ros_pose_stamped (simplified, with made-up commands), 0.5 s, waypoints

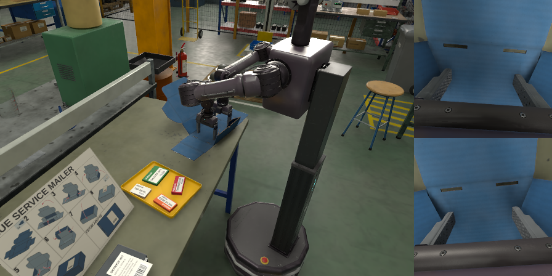R 436 -57 885, 0 0 -100, -100 -1 0, 92. L 435 91 875, 0 0 -100, 100 2 0, 99. Base. Camera -308 1118 1742, 48 -66 -58, -80 -60 3
right_pose: {position: {x: 0.4365, y: -0.0573, z: 0.8846}, orientation: {x: 0.710, y: -0.704, z: 0.001, w: 0.002}}
right_gripper: {position: 0.0920}
left_pose: {position: {x: 0.4350, y: 0.0910, z: 0.8749}, orientation: {x: -0.700, y: -0.714, z: 0.000, w: 0.001}}
left_gripper: {position: 0.0991}
base: {forward: 0.0000, left: 0.0000, turn_left: 0.000}

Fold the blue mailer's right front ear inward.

right_pose: {position: {x: 0.4373, y: -0.0564, z: 0.8755}, orientation: {x: 0.711, y: -0.704, z: 0.001, w: 0.002}}
right_gripper: {position: 0.1100}
left_pose: {position: {x: 0.4338, y: 0.0920, z: 0.8681}, orientation: {x: -0.703, y: -0.712, z: 0.000, w: 0.003}}
left_gripper: {position: 0.0993}
